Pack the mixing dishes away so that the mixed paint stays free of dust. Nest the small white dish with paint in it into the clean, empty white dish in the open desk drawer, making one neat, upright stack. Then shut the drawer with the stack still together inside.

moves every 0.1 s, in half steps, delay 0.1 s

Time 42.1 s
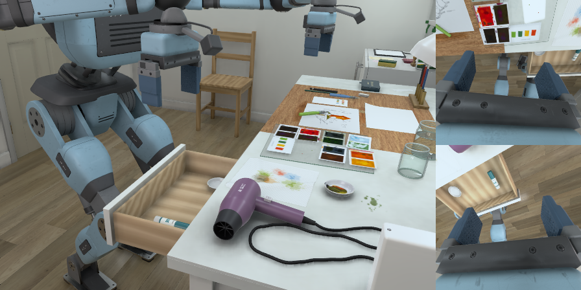C524 R482545408500600500444500417094e383511398 L575541519500600500444500417094e563506618

hold
R507502503
R517506508
R533516514500502500500
R552524521499504498500
R570530531
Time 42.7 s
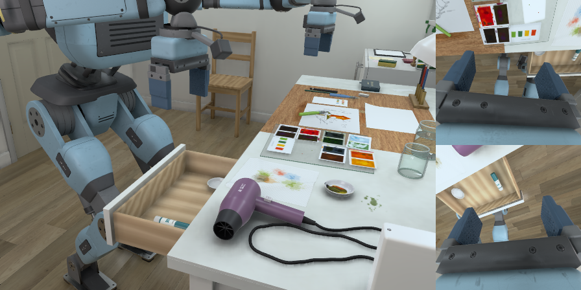C524 R488548411500600500443500418094e387512398 L575541519500600500444500417094e563506618

R580534536499504498500
R586536537498504497500
R586538537500504496500
R588538536498502494500
R588538536496500491500
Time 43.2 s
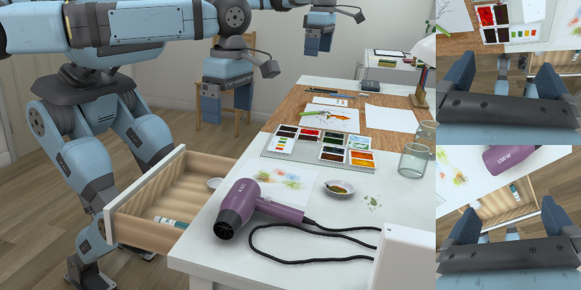C524 R510558420502600499440501420094e409517403 L575541519500600500444500417094e563506618

R588538536495500489500
R588540536493498485500
R589542535491494482500
R588542533490492480500
R588542533488492477500
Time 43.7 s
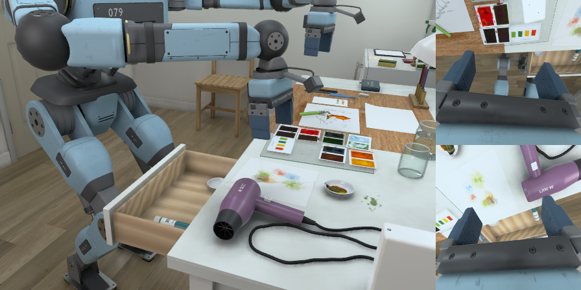C524 R535569429515599493443503418094e428522412 L575541519500600500444500417094e563506618

R589544531486490475500
R588546529485490476500
R585550528485490476500
R577552524486490475500
R570552519486490475500
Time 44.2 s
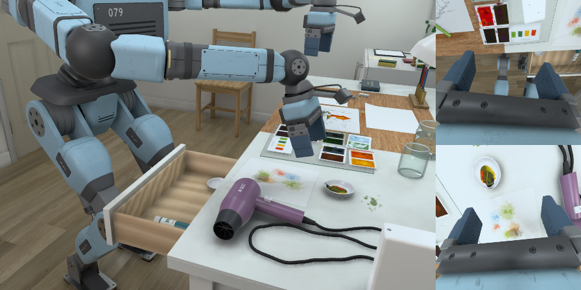C524 R559582437536592483451503413094e444529424 L575541519500600500444500417094e563506618

R562550515486492478500
R556550514486492483500
R546540508490494485500
R529528505493496490500
R514514500496498493500
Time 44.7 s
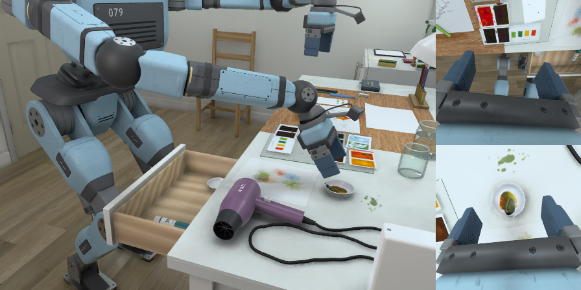C524 R575594441551582476457500410094e453536436 L575541519500600500444500417094e563506618

R506504501
hold
hold
R502502499500500500497
R507512496
R511524495
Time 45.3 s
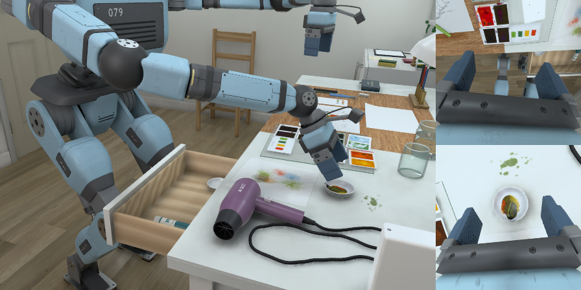C524 R576596441553581475458500409094e455537438 L575541519500600500444500417094e563506618

R515538493500500500497
R516544492
R513538494500500500497
R508526497
R503514498500500500497
